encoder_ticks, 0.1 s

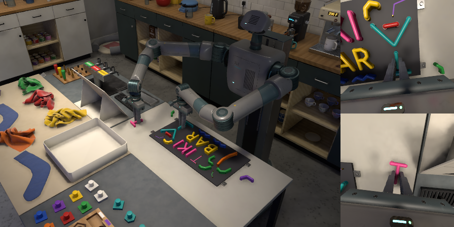R joints 92 57 -112 92 -90 70 39, 607 -434 16, 0 0 -100, -7 -100 0, 17. L joints 73 -8 -90 94 -107 93 101, 437 -193 26, 1 -1 -100, -1 -100 1, 10. Torso joints 639. Base. Camera 1480 905 1171, -54 -62 -57, -75 66 -1
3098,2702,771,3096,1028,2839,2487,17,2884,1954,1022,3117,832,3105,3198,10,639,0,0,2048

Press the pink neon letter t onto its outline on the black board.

3100,2702,772,3094,1030,2842,2485,3,2879,1955,1015,3114,830,3101,3195,0,637,0,0,2048
